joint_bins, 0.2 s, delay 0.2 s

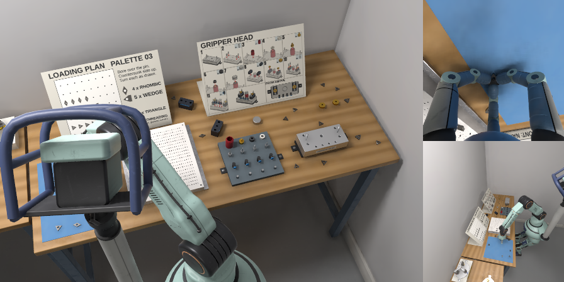R joints -32 37 106 -7 31 3, 397 262 -1, 0 0 -100, 81 58 0, 11, tips 0 -14 132, 12 7 132, -12 7 132. Torso joints 283. Base. Camera -429 115 1409, 53 -17 -83, -31 -95 -1

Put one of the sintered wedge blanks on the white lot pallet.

128 127 128 128 129 128 0 128 128 128 128 128 128 128 128 128 128 128 128 128
